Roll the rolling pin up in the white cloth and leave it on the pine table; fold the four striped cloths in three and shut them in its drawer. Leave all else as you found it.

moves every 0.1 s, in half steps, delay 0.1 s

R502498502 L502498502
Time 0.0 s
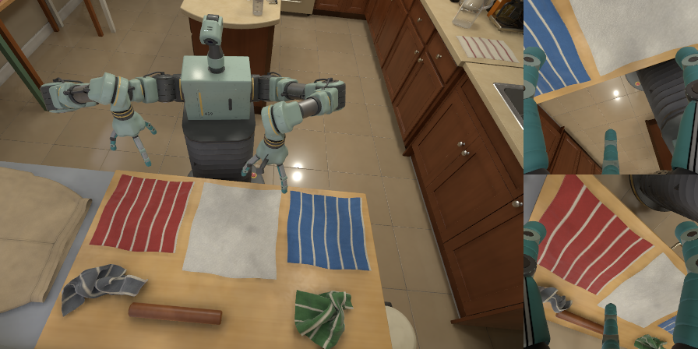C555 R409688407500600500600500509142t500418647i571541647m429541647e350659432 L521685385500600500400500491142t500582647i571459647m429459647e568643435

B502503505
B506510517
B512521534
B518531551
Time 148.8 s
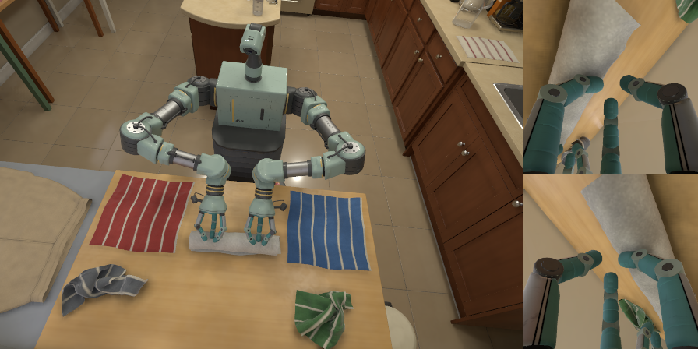C555 R474729344494567426589537527022t500480646i515509646m483510647e412675407 L515729343495567426584463460023t500521647i516491646m483490647e586672395

R497498470i504501502 L497498470i504498501
R499498470i504502502 L497498470
R499498470 L497498470i504497501
R499498470i504502501 L499496470i505497502
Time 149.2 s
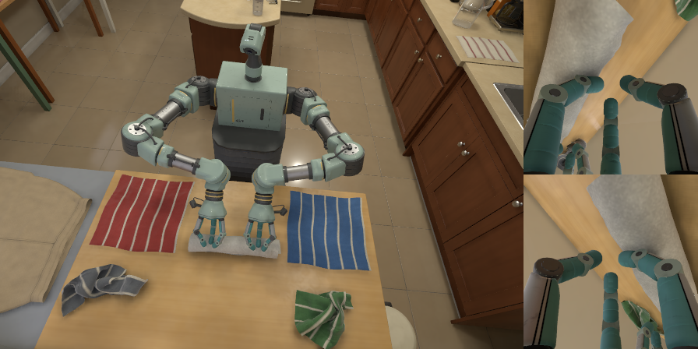C555 R474728339494567426589537527022t500480646i516509646m483510647e412676407 L515728338495567426584463460023t500521647i516491646m483490647e586674395

R497498470 L499498470i505496502
R497500470i505502501 L499500470
R497500470 L497500470
R497500472 L497502472e490504497
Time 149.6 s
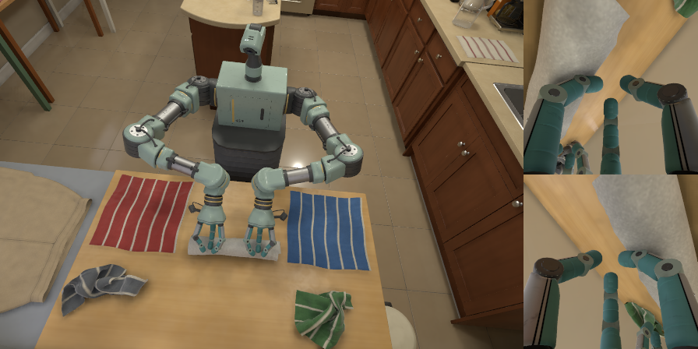C555 R474728334494567426589537527022t500480646i516509646m483510647e414677406 L515728333495567426584463460023t500521647i516491647m483490647e585675394

R497502472i506503502 L497502472i505497502e487508494
R497504472 L499504472i505496501
R497506470 L499506470
R497508470 L499506470
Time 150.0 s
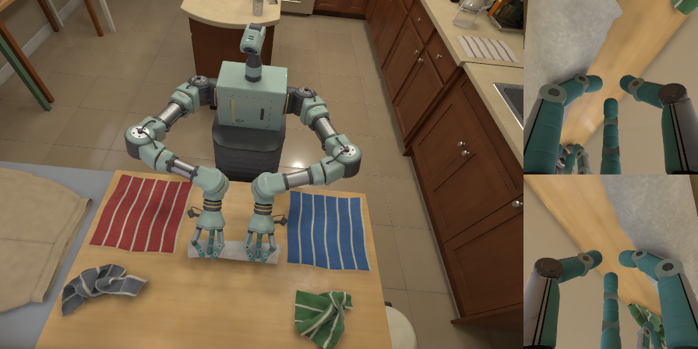C555 R474728329495567426589537527023t500480646i516510646m483510647e415678405 L515728327495567426584463460023t500521647i517490646m483490647e583676394

R497508470 L497506470
R497508470i506503502 L497506472i506496502
R497508472 L497508472
R499508470i507503502 L497508472
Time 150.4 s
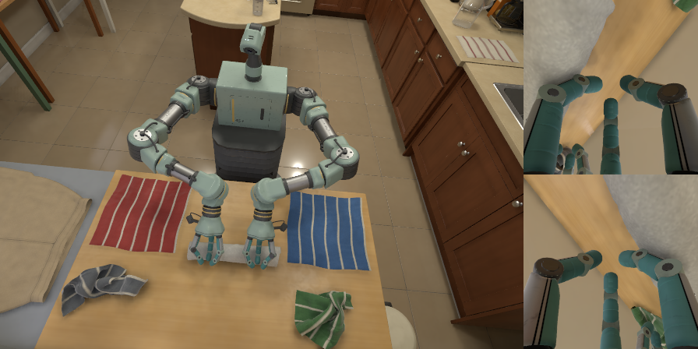C555 R474729324494567426589537527023t500480646i516510647m483510647e417680404 L515729323495567426584463460024t500521647i517490646m483490647e582677393

R499508472e519510492 L497508472
R499508472 L497508472i506497502
R497508472 L499508472
R497508475 L499506476
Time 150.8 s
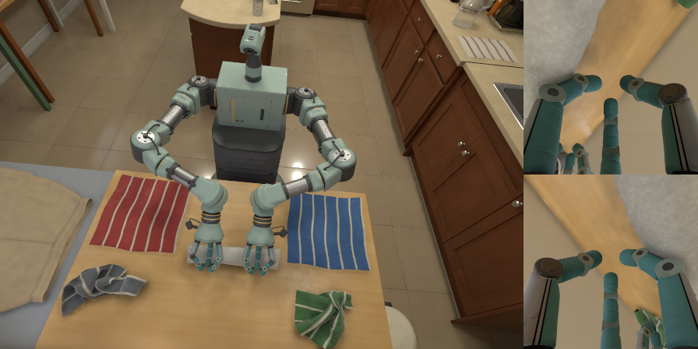C555 R474729320494567426589537527023t500480646i518510647m483510647e419681403 L514729318494567426584463460024t500521647i518490647m483490647e580679392

R498508480i505503501 L498506480
R499506488 L497504488
R499504494498500500500 Li503498500
R500504500i504502501 Li502498500
